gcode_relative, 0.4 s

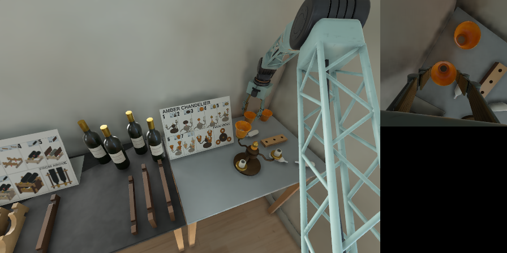R 987 71 89, 0 0 -100, -51 -86 0, 82. Base. Camera 59 233 780, 69 20 -69, 28 -96 0

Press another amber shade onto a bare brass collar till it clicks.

G91 G1 X-55.4 Y-20.1 Z57.3 A0.0 B0.0 C0.0 S72.4
